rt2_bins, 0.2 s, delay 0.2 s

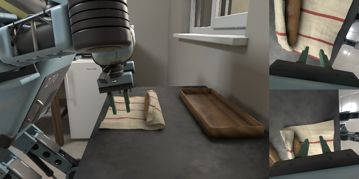R 366 -113 53, 15 0 -99, -99 0 -15, 36. L 368 116 57, 15 0 -99, -99 1 -15, 36. Base. Camera 423 -772 309, -1 96 -27, 100 1 -2

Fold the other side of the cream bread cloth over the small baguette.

0 118 128 115 128 134 128 172 118 128 115 128 135 128 172 128 128 128
